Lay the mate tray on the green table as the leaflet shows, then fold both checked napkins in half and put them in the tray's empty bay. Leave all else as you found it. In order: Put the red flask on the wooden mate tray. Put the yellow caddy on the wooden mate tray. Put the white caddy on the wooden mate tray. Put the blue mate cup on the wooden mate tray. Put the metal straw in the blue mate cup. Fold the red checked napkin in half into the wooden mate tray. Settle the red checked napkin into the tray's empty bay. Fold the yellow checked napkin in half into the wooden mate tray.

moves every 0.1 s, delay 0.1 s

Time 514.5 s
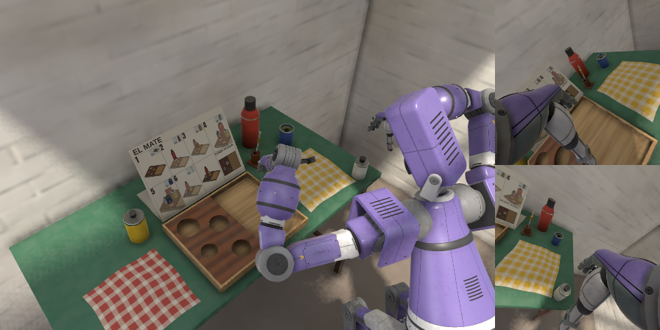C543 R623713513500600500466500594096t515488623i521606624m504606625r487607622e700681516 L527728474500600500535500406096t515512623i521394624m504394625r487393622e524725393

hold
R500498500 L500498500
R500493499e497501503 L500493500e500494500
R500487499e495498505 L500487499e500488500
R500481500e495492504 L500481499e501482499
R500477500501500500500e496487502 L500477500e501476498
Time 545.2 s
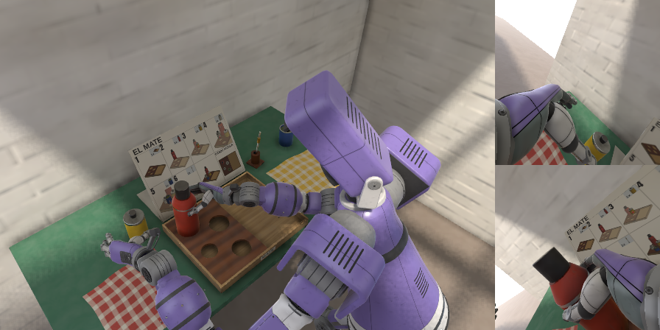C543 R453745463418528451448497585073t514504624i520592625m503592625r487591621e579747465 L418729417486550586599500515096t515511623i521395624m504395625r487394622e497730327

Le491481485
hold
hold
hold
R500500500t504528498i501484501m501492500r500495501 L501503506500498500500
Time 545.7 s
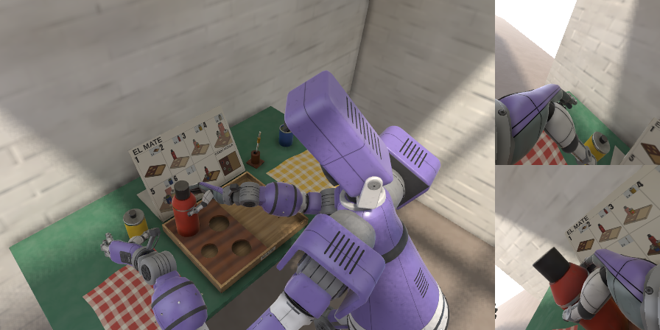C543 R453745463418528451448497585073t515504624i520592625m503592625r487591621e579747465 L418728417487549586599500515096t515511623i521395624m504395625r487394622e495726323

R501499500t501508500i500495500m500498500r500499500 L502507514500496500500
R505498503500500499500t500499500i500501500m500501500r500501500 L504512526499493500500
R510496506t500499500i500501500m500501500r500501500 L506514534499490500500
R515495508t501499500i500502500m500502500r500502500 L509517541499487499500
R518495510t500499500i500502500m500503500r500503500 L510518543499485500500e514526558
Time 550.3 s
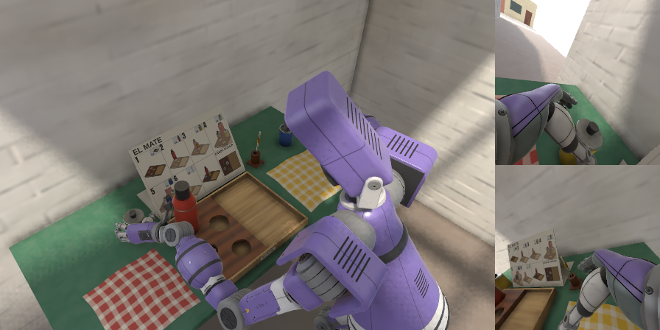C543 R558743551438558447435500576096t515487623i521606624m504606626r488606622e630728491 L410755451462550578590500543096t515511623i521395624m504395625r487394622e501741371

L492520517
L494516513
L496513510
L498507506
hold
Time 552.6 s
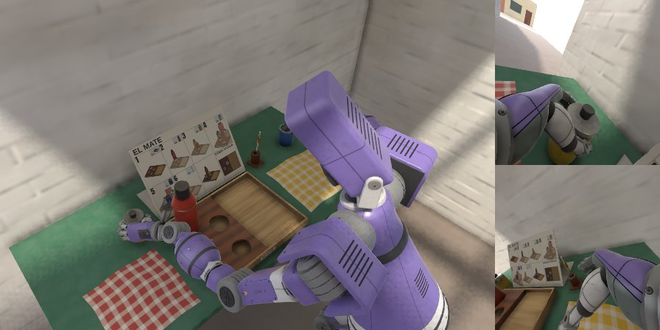C543 R558743551438557447435500576096t515487623i521606624m504606626r488606622e630727491 L407764459462550578590500544065t516491624i521411625m504410625r487413621e500737379

L500496500t501467494i499519499m500512499
L499490500
L499482500
L500476500i500519499
L501475500
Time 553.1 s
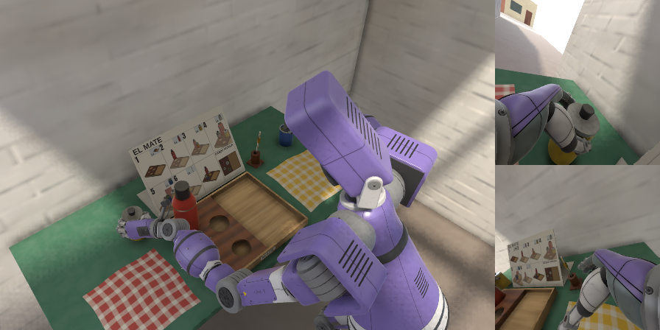C543 R558743551438557447435500576096t515487623i521606624m504606626r488606622e630727491 L407758459462550578590500544065t515491625i520411625m504411625r487414622e499737378

L500478500
L500486500
L500494500
hold
hold
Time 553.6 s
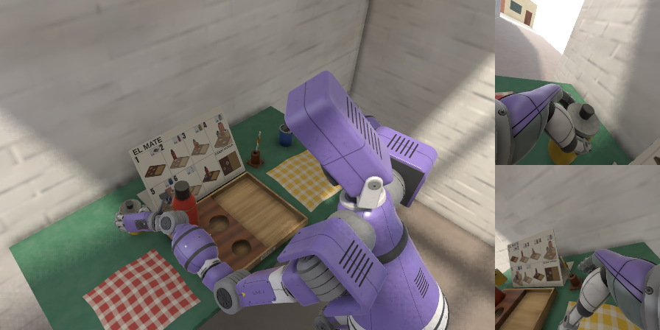C543 R558743551438557447435500576096t515487623i521606624m504606626r488606622e630727491 L407752459462550578590500544065t515491625i520411625m504411625r487414622e498736378

hold
L501492497
L502484492500499500500e496500490
L506475485500498500500
L510469478500497500500
L517466473500496500500
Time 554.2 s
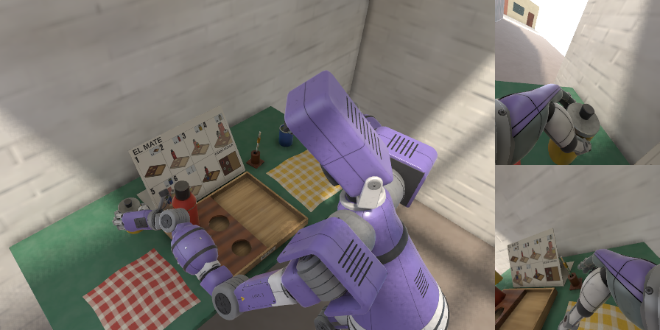C543 R558743551438557447435500576096t515487623i521606624m504606626r488606622e630727491 L409742453460550577589500546065t515491625i520411625m504411625r487414622e498738372

L525467471500495500500
L532470471500494500500e510511481
L537473474500494500500e511511484
L542478479500495500500t500467494r501506500e514511489
L547481482500495500500e517512494
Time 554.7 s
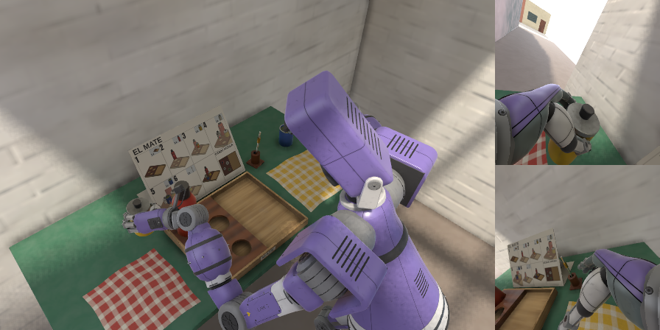C543 R558743551438557447435500576096t515487623i521606624m504606626r488606622e630728491 L427727439452550572583500555065t515491625i520411625m504411625r487413622e504744363

L549485487500496500500e519512498
L551490492499497500500e520511502
L552494498499498500500e521510505
L553498503500498500500e523510507
L551503508e524510509
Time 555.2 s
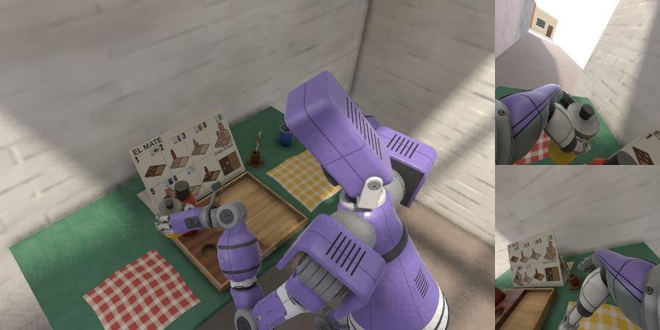C543 R558743551438557447435500576096t515487623i521606624m504606626r488606622e630727491 L454722435448550569580501560065t514491624i520411625m504411625r487413622e515750364

L549508514500501500500e524509510
L547513520499503500500e525508510
L542517525499504500500e524506509
L534523530500504499500e520504508
L527528534500505499500e516503507
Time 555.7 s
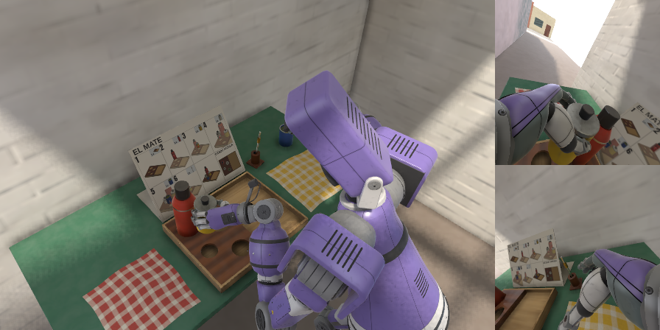C543 R558743551438558447435500576096t515487623i521606624m504606626r488606622e630727491 L477730447451551571582501557065t514491624i520411625m504411625r487413622e527753369

L517531535500506500500e511502506
L509533535500506500500e498499505
L501533530500505500500e487496504
L496531524500503500500e488496503
L495524516500502500500
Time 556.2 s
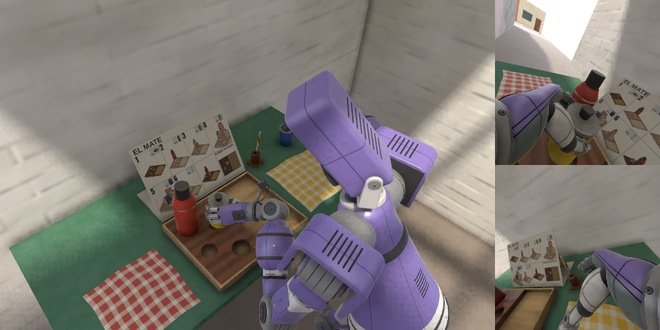C543 R558743551438558447435500576096t515487623i521606624m504606626r488606622e630727491 L481748464457551574587501549065t514491624i520411625m504411625r487413622e526753372

L496518510500502500500
L498509504
hold
hold
hold
L499502500500500498500
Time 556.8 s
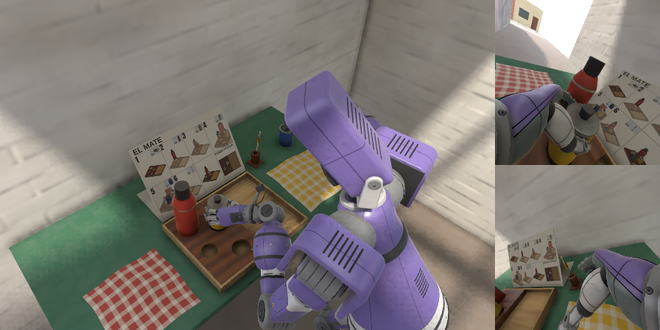C543 R558743551438557447435500576096t515487623i521606624m504606626r488606622e630727491 L480753467458551575588501548065t514491624i520411625m504411625r487413622e526753372

L499506500
L499511500
L500515500
L500516500
L500513499
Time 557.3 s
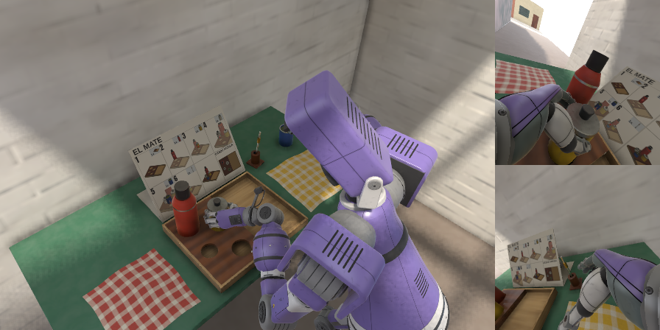C543 R558743551438557447435500576096t515487623i521606624m504606626r488606622e630727491 L480758467459552575588500548065t514491624i520411625m504411625r487413622e527753371

L500507499t502467494
hold
L501500500500500499500
hold
hold
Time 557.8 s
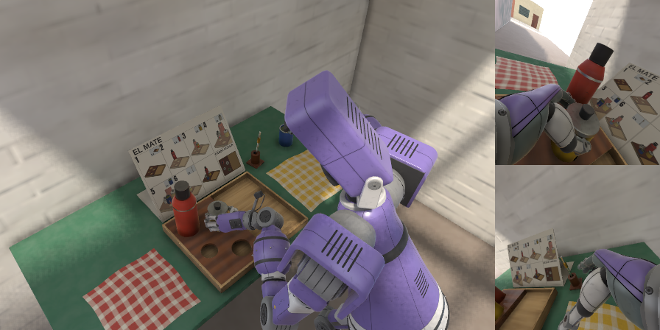C543 R558743551438557447435500576096t515487623i521606624m504606626r488606622e630727491 L480761467460552575588499548065t514491624i520411625m504411625r487413622e528753370

L500500500t502475496i500514499m501509499r500504500
Lt500491500i500505500m500503500r500501500
Lt500501500i500499500m500499500r500499500
Lt500501500i500498500m500498500r500498500
Lt500501500i500498500m500498500r500498500
Lt501501500i500497500m500497500r500497500
Lt501506500i500495500m500495500r500495500
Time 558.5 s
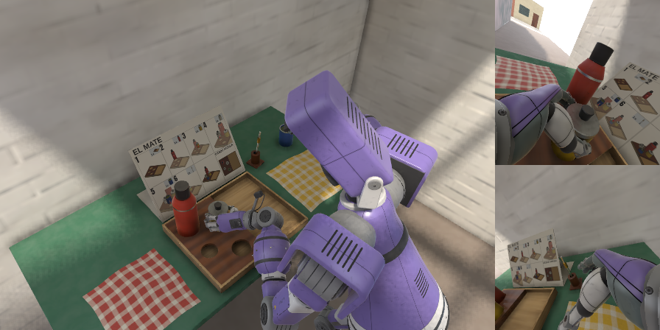C543 R558743551438557447435500576096t515487623i521606624m504606626r488606622e630727491 L480761467460552575588499548070t514494624i521409625m504409625r487411622e528753370

Lt501513499i500490500m500490500r500490500
Lt500513500i500489500m500488500r501490500
Li500493500m500493500r501492500
Li500499500m500499500
Li500502501m500502500
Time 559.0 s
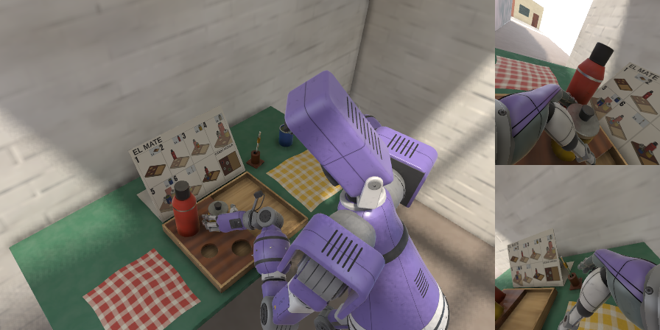C543 R558743551438557447435500576096t515487623i521606624m504606626r488606622e630727491 L480761467460552575588499548096t515508624i521396625m504396625r488399622e528753370

L500499499
L502495497e497500497
L503491493e497500495
L505487491e499501493
L506485488
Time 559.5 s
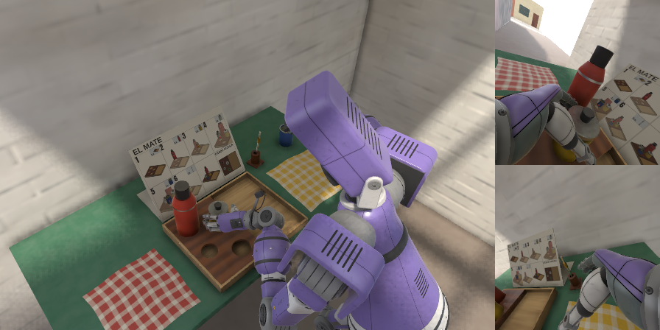C543 R558743551438557447435500576096t515487623i521606624m504606626r488606622e630727491 L481758465460552575588499548095t515508624i521398626m504398625r488398622e527753368

L508479482
L504475477
L487478473500502501500e487498477
L467488471500504500500e475494468
L456493472500506500500e469489463
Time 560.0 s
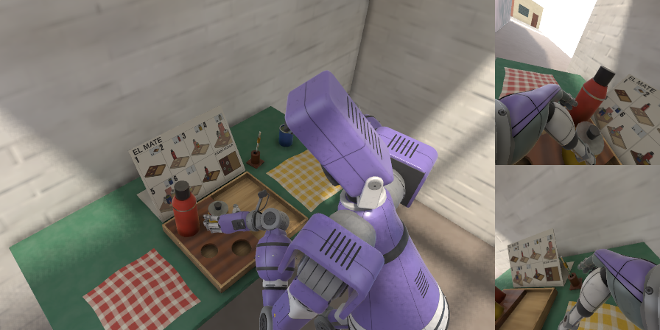C543 R559743551438557447435500576096t515487623i521606624m504606626r488606622e630728491 L479748453461552576589499546095t515508624i521398626m504398625r488398622e522753358

L453495475500507500500e468485462
L451495477500509500500e468480461
L451496478500510500500e468476461
L449495480501511501500e468471463
L450495482501512501500e469469468
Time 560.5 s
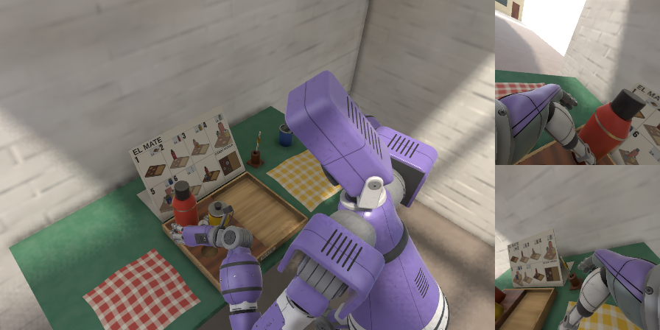C543 R558743551438557447435500576096t515487623i521606624m504606626r488606622e630727491 L454745440474552581595499531095t515508624i521398626m504398626r488398622e505741337

L451495484501511501500e473469475
L455497486501509500500e477473482
L466497490501505500500e485481490
L477499492e491488495
L489500496
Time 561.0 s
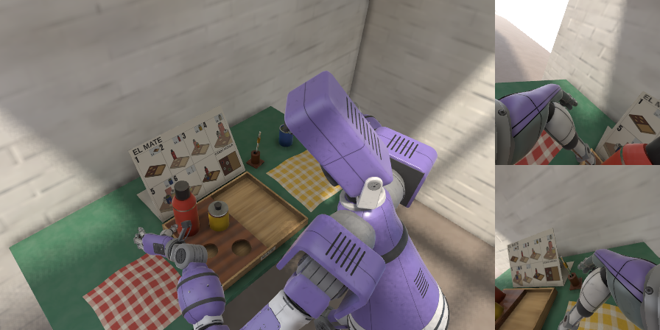C543 R558743551438557447435500576096t515487623i521606624m504606626r488606622e630727491 L432743433487550586599499516095t515508624i521398626m504398626r488398622e495729329

L497502499500500500500
hold
L500500500
B499499501
B491498511
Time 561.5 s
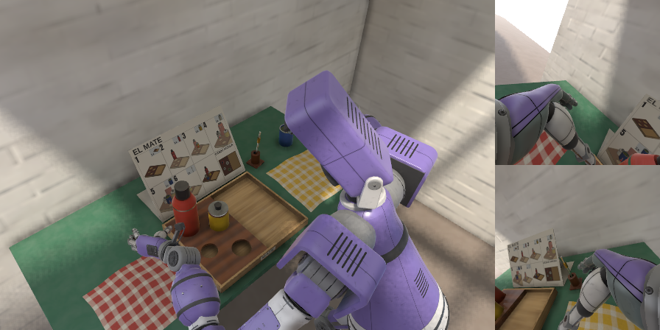C543 R558743551438558447435500576096t515487623i521606624m504606626r488606622e630727491 L430743432487550586599500516095t515508624i521398626m504398626r488398622e495728328

B477495528
B464492545
B456490554
B456489554
B462491547
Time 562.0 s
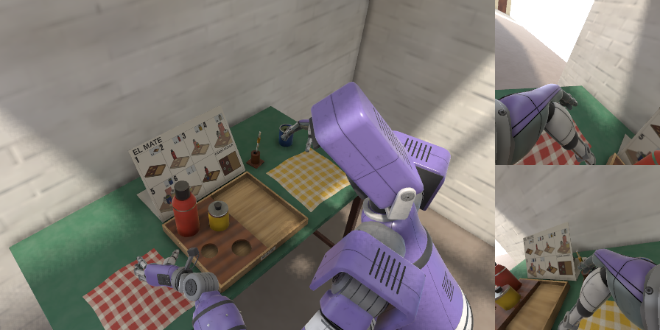C543 R551743538447558438424500565096t515487623i521606624m504606626r488606622e631727490 L443743400473550582595500531095t515508624i521398626m504398626r488398622e523728308

B476494530
B491498512
hold
hold
hold
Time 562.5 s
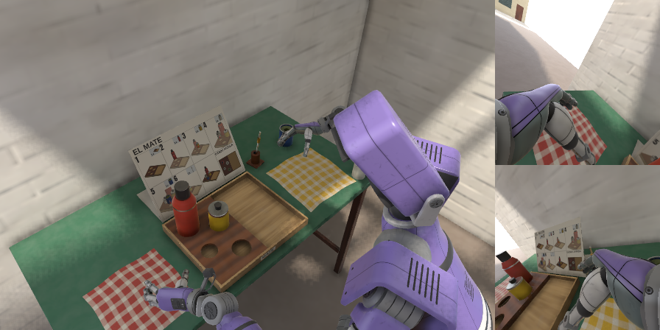C543 R548743534451558435421501561096t515487623i521606624m504606626r488606622e632727490 L448744391469550581593499536095t515508624i521398626m504398626r488398622e533729302

hold
hold
hold
R501492502501499499500t500505502i500499501m500499500r500499500
R505482504502499499500t500509502i500495502m500495500r500495500
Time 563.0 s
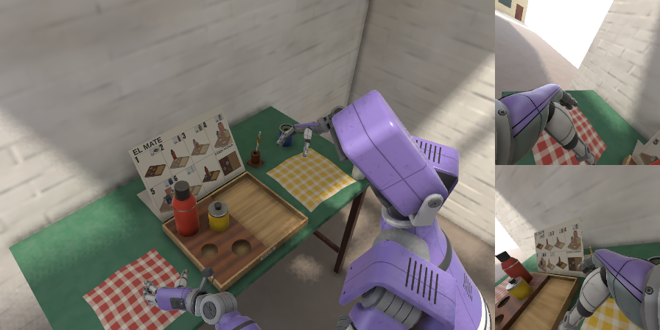C543 R549742534451558435420501560096t515488623i521606624m504606626r488606622e632727490 L448743391469550581593500536095t515508624i521398626m504398626r488398622e533729302

R507469506504498498500i500495501
R508459508505496496500i500493501m500496500r500495500
R508451510507495495500t500502500m500496500r500496500
R509448510508494494500t500505502i500497501m500498500
R511446510510493493500t500497500i500500499
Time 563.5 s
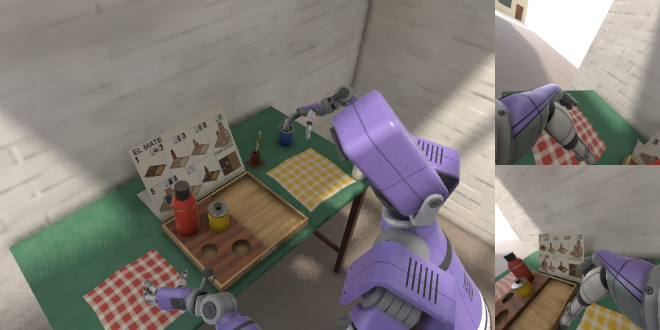C543 R553720538460568439416500554086t515497625i521597626m504599625r488599622e633713499 L448743390469550581593500536095t515508624i521398626m504398626r488398622e533729302

R514446509512493493500t500499500i500498500m500499500
R517452507514493493500t500511502i500492501m500495500
R520460506515494492500t500497499i500501500m500498500
R527473502515497491500t500498500i500501500
R533490498514500492500t500506500i500496500m500498500
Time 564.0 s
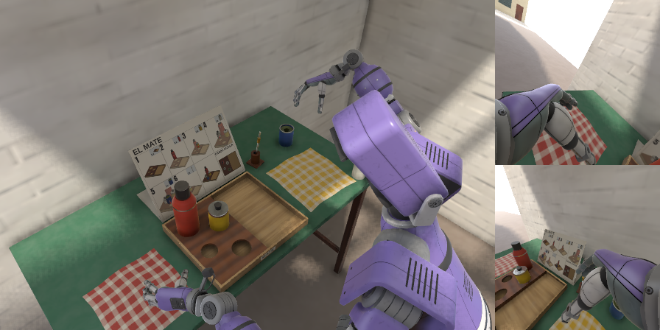C543 R564698542478587455411500545083t515498626i521595626m504597625r488598622e637694505 L448743390469550581593500536095t515508624i521398626m504398626r488398622e533729302

R539508494512505494500t500499499i500502500m500501500
R543524492508510496500t500503500i500498500m500498500
R542535492502514498500t500493498i500505499m500502500e519548473
R540539492499516499500e527541468
R539540492497518501500e527537465
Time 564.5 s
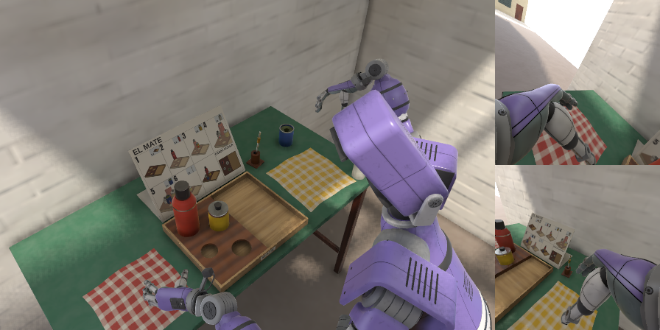C543 R585710539476593470421500562084t515498625i521596626m504597625r488598622e646715493 L448743390469550581593500536095t515508624i521398626m504398626r488398622e533728302

R537538492496518503500e520537463
R534535493496517504500
R531533494496516504500
R529530494495516505500
R529528494495516506500
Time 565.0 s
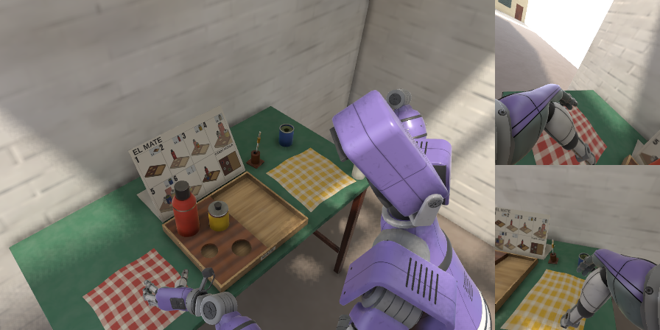C543 R603728536460588474445500584086t515496624i521597625m504597625r488598622e653733474 L448743390469550581593500536095t515508624i521398626m504398626r488398622e533729302

R528525495496516507500
R527523496497516507500
R526522497497516507500
R526520497497516508500
R526518497497516508500
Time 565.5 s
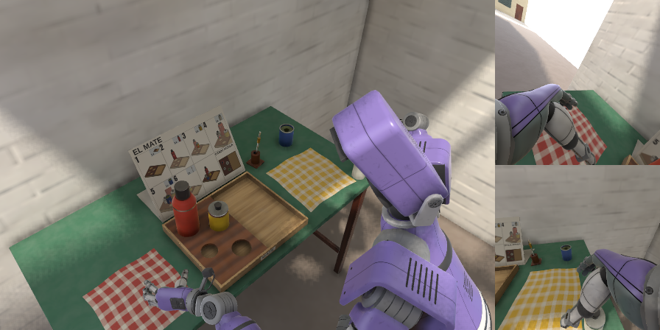C543 R617741534441579484473500596086t515496624i521597625m504597625r488598622e652743457 L448743390469550581593500536095t515508624i521398626m504398626r488398622e533729302

R525516497498516508500
R525515498499516509500
R525513498499515509500
R526510499500515509500e487509484
R525508500500515509500e482510490
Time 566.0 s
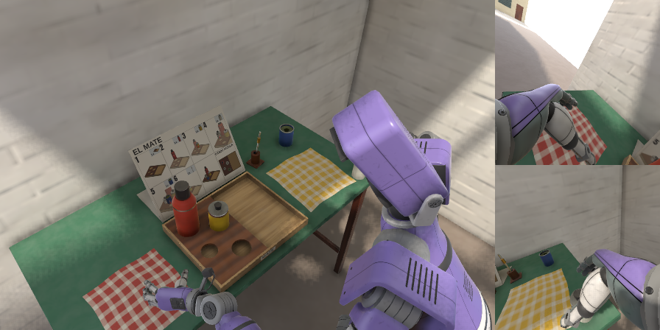C543 R630747534426568502502500600086t515496624i521597625m504597625r488598622e647749445 L448743390469550581593500536095t515508624i521398626m504398626r488398622e533728302

R523506500500515509500e483508492
R520504501501514508500
R515502502501510505500
R510502502501507503500
hold
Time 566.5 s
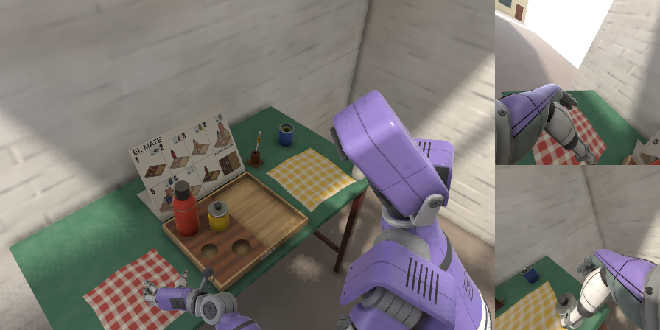C543 R640749535421558519524500597086t515496624i521597625m504597625r488598622e641752442 L448743390469550581593500536095t515508624i521398626m504398626r488398622e533728302

R501500500500501501500
R500500500
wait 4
R499500500
hold
hold
hold
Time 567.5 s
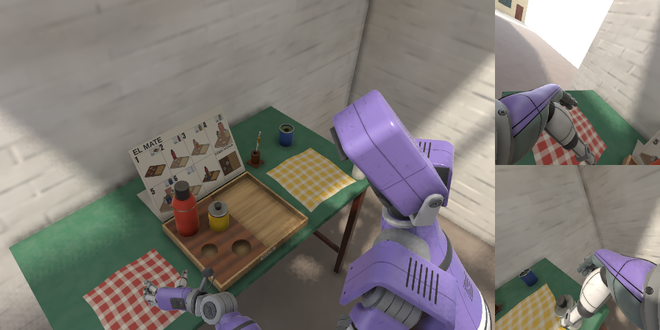C543 R640749535420557520525500597086t515496624i521597625m504597625r488598622e641752442 L448743390469550581593500536095t515508624i521398626m504398626r488398622e533728302

R496505501
R491511502
R486519503
R482524505
R479527506
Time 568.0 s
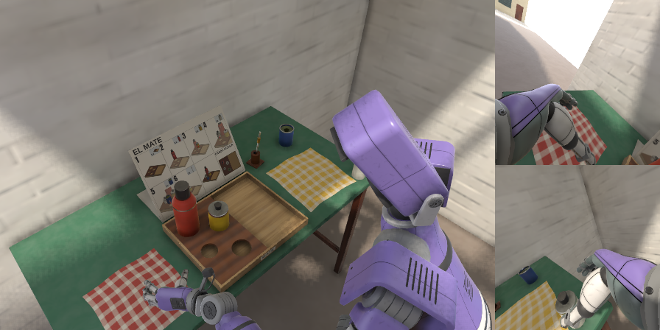C543 R634756537420557520524500597086t515496624i521597625m504597625r488598622e636754440 L448743390469550581593500536095t515508624i521398626m504398626r488398622e533728302

R478529505
R480526505e480505498
R484521504
R488516503
R491512502
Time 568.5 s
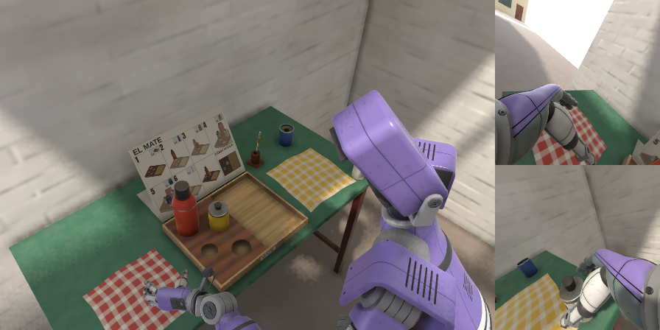C543 R625769539420557520524500597086t515496624i521597625m504597625r488598622e628756439 L448743390469550581593500536095t515508624i521398626m504398626r488398622e533729302

R495506501
hold
R500500500
hold
Rt500504500i500497500m500498500r500498500
Rt500506500i500495500m500495500r500495500
Ri500495500
Rt500505500i500495500m500495500r500495500
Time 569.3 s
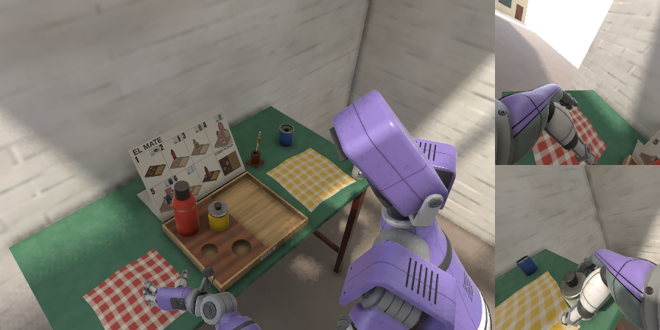C543 R623770539420557520525500597077t515501624i521593625m504593625r488594622e627756439 L448743390469550581593500536095t515508624i521398626m504398626r488398622e533729302

Rt500505500i500495500m500495500r500495500
Rt500505500i500495500m500495500r500495500
Rt500505500i500495500m500495500r500495500
Rt500505500i500495500m500495500r500495500
Rt500505500i500495500m500495500r500495500
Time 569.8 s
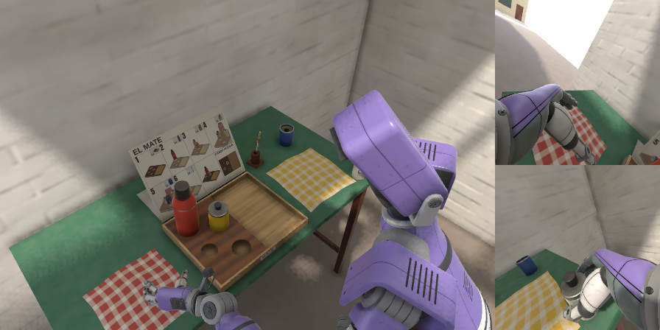C543 R623770539420557520525500597062t515508624i521585625m504586625r488587622e627756439 L448743390469550581593500536095t515508624i521398626m504398626r488398622e533729302

Rt500505500i500495500m500495500r500495500
Rt500504500i500495500m500495500r500495500
Rt500504500i500495500m500495500r500495500
Rt500504500i500501500m500498500r500495500
Ri500498500r500495500
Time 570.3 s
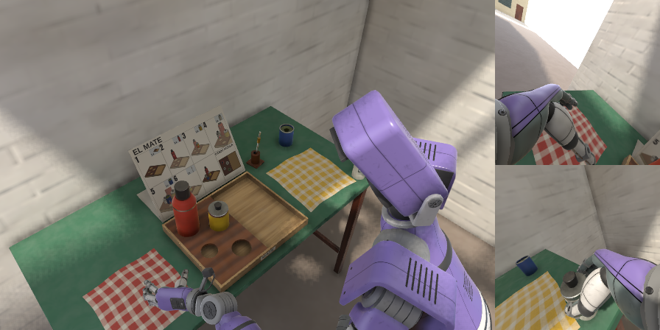C543 R623770539420557520525500597052t515513624i521580625m504580626r488579622e627756439 L448743390469550581593500536095t515508624i521398626m504398626r488398622e533729302

Rt501513499i500493499m500497499
Rt501521496i500487498m500493498
Rt501522496i499487498r500497499
R500494500t501523495i499486498m500491498r500496499
R500487500
R500479500i500486498
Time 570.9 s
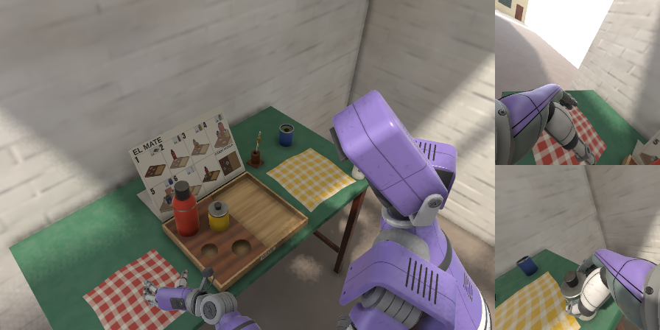C543 R623768539421557520525500597049t515515624i521579625m504580625r487576621e627756439 L448743391469550581593500536095t515508624i521398626m504398626r488398622e533729302

R500475500
R500477500
R501482500
R501490500
hold
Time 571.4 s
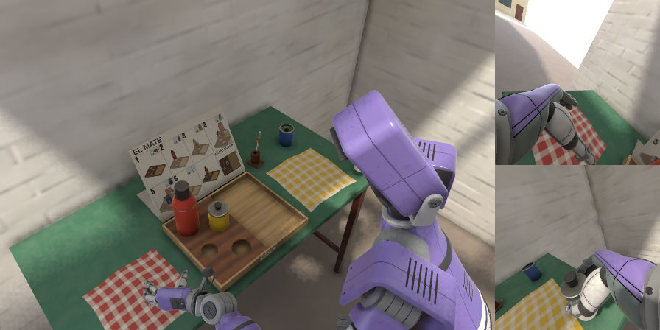C543 R623758539421557520525500597049t515515624i521578625m504580625r487576621e630755441 L448743390469550581593500536095t515508624i521398626m504398626r488398622e533729302

R500499500
hold
R499499500
R494494500500498500500
R488487501500495500500
R478480501500490500500e501497514
R469475500500487500500
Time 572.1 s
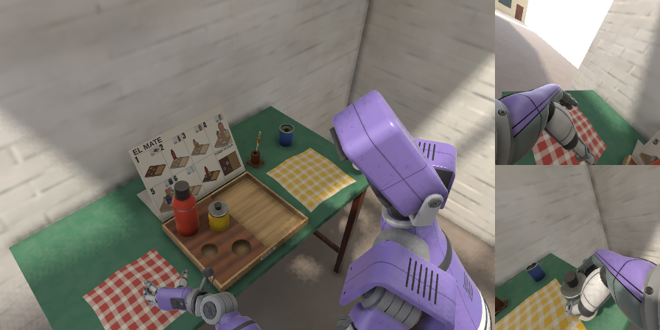C543 R620754539420557516520500598049t515515624i521578625m504580625r487576621e630754444 L448743390469550581593500536095t515508624i521398626m504398626r488398622e533729302

R462470498500485500500
R460467496500484500500
R459466494500484500500
R459466492500485500500
R460467490500486500500
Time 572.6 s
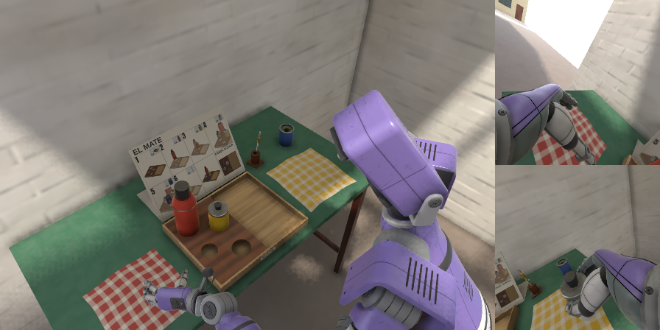C543 R599738536419558493492500600049t515515624i521578625m504579625r487576621e631751455 L448743390469550581593500536095t515508624i521398626m504398626r488398622e533729302

R459467489501487500500e491493523
R460468488501488500500
R460469486500489500500
R460469484500490500500
R461470483500491501500
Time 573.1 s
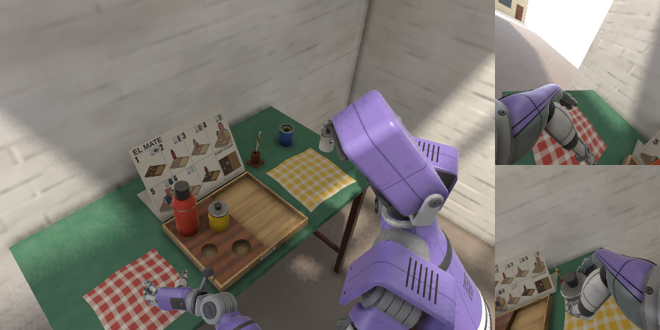C543 R577721529423558475469500595049t515515624i521578625m504579625r487576621e626747467 L448743391469550581593500536095t515508624i521398626m504398626r488398622e533729302

R460470482500492501500
R459471480500493500500e490489520
R460473479500494500500e496487519
R460474477500495501500e492488518
R460476476500496501500e484489516
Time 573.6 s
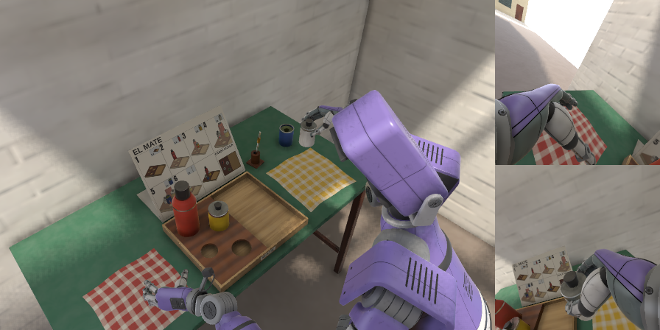C543 R555706518427558465457500590049t515515624i521578625m504579625r487576621e621741478 L448743391469550581593500536095t515508624i521398626m504398626r488398622e533728302

R460478474500497501500e479490514
R459479472500498501500e476489512
R459482471e474490509
R460485470500501500500e473491506
R459488468500502500500e470492503
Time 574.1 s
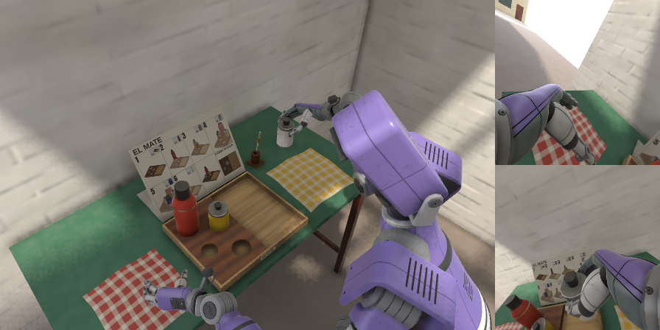C543 R533695503428558462453500588049t515515624i521578625m504579625r487576621e607735484 L448743391469550581593500536095t515508624i521398626m504398626r488398622e533728302

R460492467500503501500
R461495466500504501500
R461500463500505501500t500523496m500492499
R463504463500506500500
R463509463500507500500
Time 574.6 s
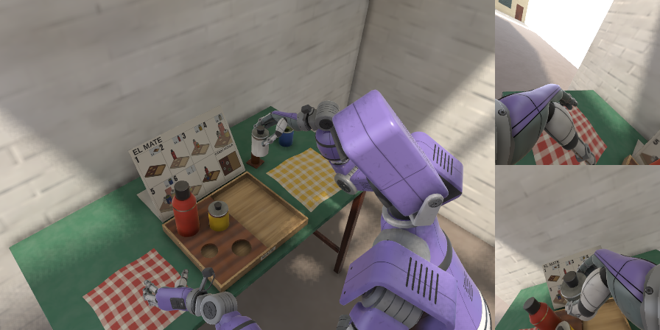C543 R512693484425558468460500592049t515515624i521578625m504579625r487576621e590733480 L448743391469550581593500536095t515508624i521398626m504398626r488398622e533728302

R464514463500508500500
R467519464500508500500
R468523463500508501500
R471528465500508501500e486511472
R473531467500508500500e490509475
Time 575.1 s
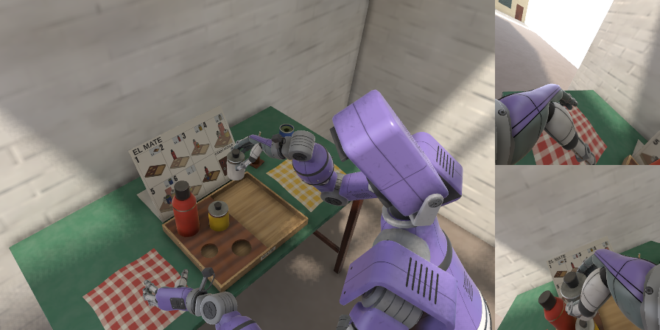C543 R493703465421558479474500597049t514514624i521578625m504579625r487576621e579737466 L448743390469550581593500536095t515508624i521398626m504398626r488398622e533729302

R475534469500508500500e493505484
R477537470500507500500e495501491
R480541473499507500500e497502492
R482542475499506500500e498505485
R485545477500505500500t502524495e500510479
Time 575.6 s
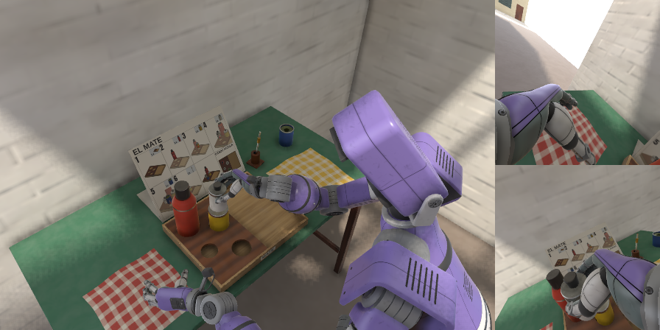C543 R480723449419558490488500599049t514514624i521578625m504579625r487576621e576739458 L448743390469550581593500536095t515508624i521398626m504398626r488398622e533728302

R487547479500505500500e502511478
R489546483500504500500e503509480
R491544486500503500500e504507483
R494542490e505507487
R496535493499501500500e505506491
